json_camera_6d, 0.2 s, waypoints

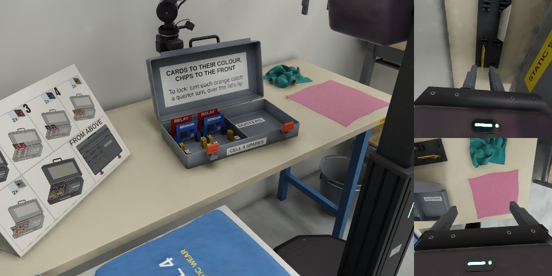R 385 -450 1301, 0 85 53, 86 -28 44, 110. L -125 -232 1303, 1 85 53, 56 44 -70, 24. Base. Camera 638, 0 -85 -53
{"right": {"position": [0.385, -0.450, 1.301], "rotation": [-0.517, -0.452, 0.727, 0.856, -0.277, 0.437], "gripper": 0.110}, "left": {"position": [-0.125, -0.232, 1.303], "rotation": [0.828, -0.301, 0.472, 0.560, 0.436, -0.705], "gripper": 0.024}, "base": [0.000, 0.000, 0.000]}

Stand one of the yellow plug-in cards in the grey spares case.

{"right": {"position": [0.386, -0.450, 1.301], "rotation": [-0.517, -0.452, 0.727, 0.856, -0.276, 0.437], "gripper": 0.110}, "left": {"position": [-0.125, -0.202, 1.321], "rotation": [0.829, -0.300, 0.473, 0.560, 0.439, -0.703], "gripper": 0.024}, "base": [0.000, 0.000, 0.000]}
